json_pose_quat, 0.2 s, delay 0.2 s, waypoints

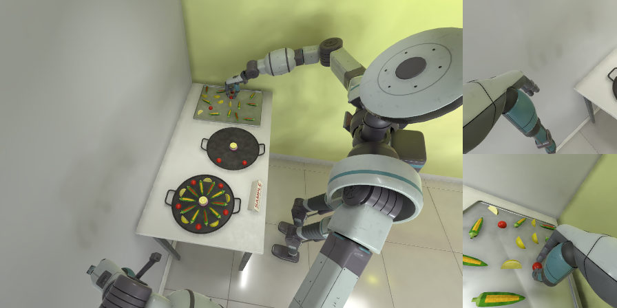R 762 -527 885, 2 12 -99, 100 -6 2, 8, tips 21 36 153, 24 74 155, 9 54 89. L 638 659 1150, 0 0 -100, -100 0 0, 119, tips 21 13 152, 30 -130 154, 6 -130 154. Base. Camera 333 611 1925, 19 -54 -82, -93 -37 3
{"right": {"position": [0.762, -0.527, 0.885], "rotation": [0.037, -0.725, -0.686, -0.051], "gripper": 0.008, "thumb": [0.021, 0.036, 0.153], "index": [0.024, 0.074, 0.155], "middle": [0.009, 0.054, 0.089]}, "left": {"position": [0.638, 0.659, 1.150], "rotation": [0.001, -0.707, 0.707, 0.001], "gripper": 0.119, "thumb": [0.021, 0.013, 0.152], "index": [0.030, -0.130, 0.154], "middle": [0.006, -0.130, 0.154]}, "base": [0.000, 0.000, 0.000]}

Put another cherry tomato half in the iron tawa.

{"right": {"position": [0.761, -0.523, 0.907], "rotation": [0.036, -0.725, -0.686, -0.052], "gripper": 0.000, "thumb": [0.021, 0.043, 0.152], "index": [0.025, 0.067, 0.153], "middle": [0.009, 0.054, 0.086]}, "left": {"position": [0.639, 0.659, 1.150], "rotation": [0.000, -0.707, 0.707, 0.000]}}
